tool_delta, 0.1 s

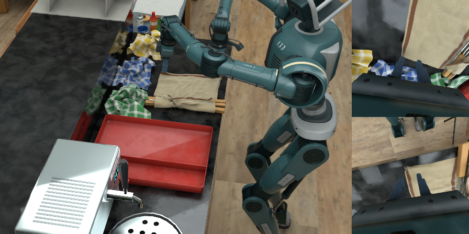R 185 1301 1737, -1 100 -1, -15 -1 -99, 33. L -31 1298 1747, -11 99 0, -3 0 -100, 31. Base. Camera 1359, 1 67 74, 100 -1 0

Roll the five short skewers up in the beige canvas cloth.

R499500501 L495488502500498498500 B500500500
